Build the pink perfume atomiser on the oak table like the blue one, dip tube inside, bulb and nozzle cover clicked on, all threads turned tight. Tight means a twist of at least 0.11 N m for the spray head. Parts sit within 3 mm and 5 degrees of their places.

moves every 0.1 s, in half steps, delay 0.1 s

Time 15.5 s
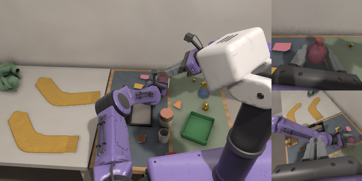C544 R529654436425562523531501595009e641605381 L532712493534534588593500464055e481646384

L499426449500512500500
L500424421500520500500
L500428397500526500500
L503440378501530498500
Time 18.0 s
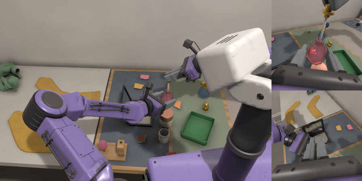C544 R529661436425562523531501595009e641607383 L532688437567533566570500429055e440622359

R498552499
R500542497
R501534498
R501524498
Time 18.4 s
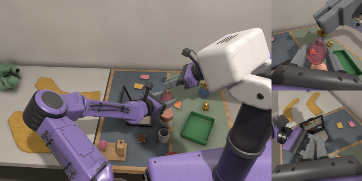C544 R529669436425562523531501595009e640610385 L532688437567533566570500429055e440622359

R500514500
hold
R500502500
hold
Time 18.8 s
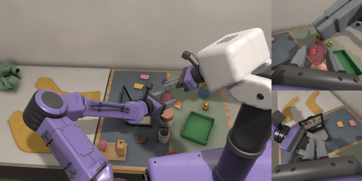C544 R529672436425562523531501595009e640610386 L532688437567533566570500429055e440622359

hold
R500500500500500500539
hold
hold
hold
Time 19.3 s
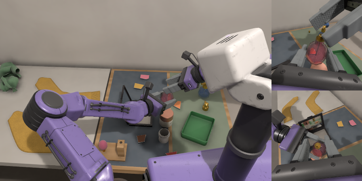C544 R529672436425562523531501595048e640611386 L532688437567533566570500428055e440622359

R505492497
R517478493
R532458488497502497500
R549440484489506491500
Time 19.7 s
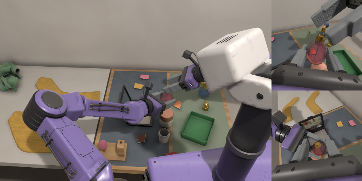C544 R530670436426563523531501595048e641610385 L532688437567533566570500428055e440622359

R567450490480512480500e525464453
R588488503470520471500
R597534516463526463500
R598566527462530459500
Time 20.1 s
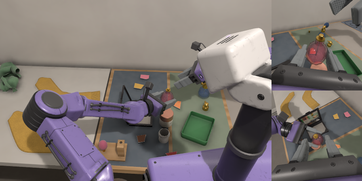C544 R542664434435573521538508592048e646606379 L532688437567533566570500428055e440622359

R594584532460534454500
R590592534463536451500
R587594534464540450500e426478523
R586596532470540450500
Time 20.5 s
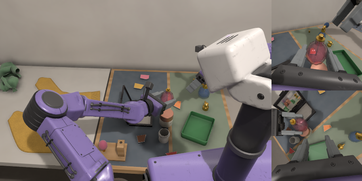C544 R557678440458590513558515580048e641603379 L532688437567533566570500429055e440622359

R583594533474540451500
R579590532479536455500
R570578529483530461500
R561566524488524468500
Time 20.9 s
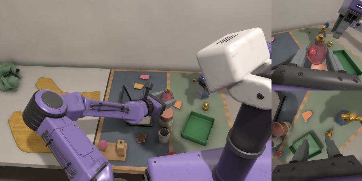C544 R570693445486599504577508563048e628602384 L532688437567533566570500429055e440622359

R547552520493518478500
R532536512495512485500
R519522506
R510510504
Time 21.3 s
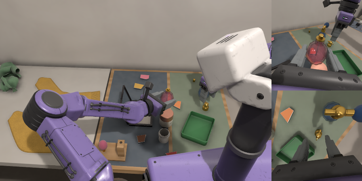C544 R578702448499600500584501555048e622605389 L532688437567533566570500429055e440622359

hold
R500500500501500498500
hold
hold
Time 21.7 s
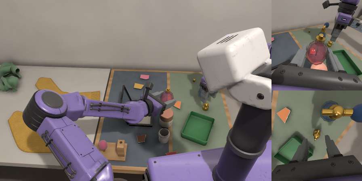C544 R579703449500600500584500554048e621606389 L532688437567533566570500428055e440622359

R500508500
R500520500
R500534500
R500546500e490518515
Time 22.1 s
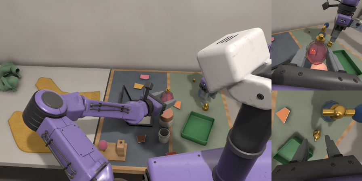C544 R579704449500600500584500554048e621606390 L532688437567533566570500429055e440622359

R500552500e488522516
R501556498e488524516
R501550498
R501542498
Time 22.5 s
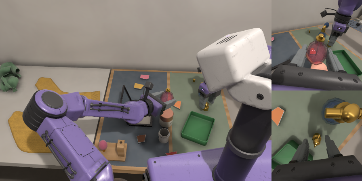C544 R579713449500600500584500555048e619610392 L532688437567533566570500429055e440622359

R500528500
R500518500
R500510500
R500504500
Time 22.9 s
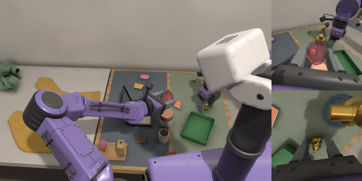C544 R579718449500600500584500555048e619613394 L532688437567533566570500429055e440622359

hold
hold
R500500500500500500460
R500500500500500500460
R500500500500500500460
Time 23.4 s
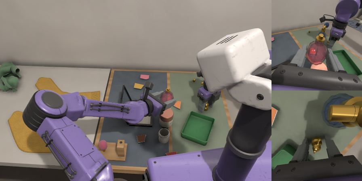C544 R579718449500600500584500555042e618613394 L532688437567533566570500429055e440622359

R500498500500500500490
R500496500500500500490
R500480497500496500490
R498460496500488500500
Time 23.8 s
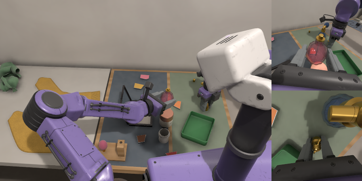C544 R579718449500600500584500555027e618613394 L532688437567533566570500429055e440622359

R493434486500474500500
R487412478500458500500
R478398462500440500500e518446458
R471392448500428500500e521442452
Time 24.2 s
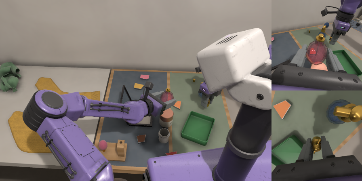C544 R577707446500600501574500567027e621608391 L532688437567533566570500428055e440622359

R464396434500418500500e521446449
R458402426500412500500e521452452
R453412420500408500500e518460455
R449418418498406499500
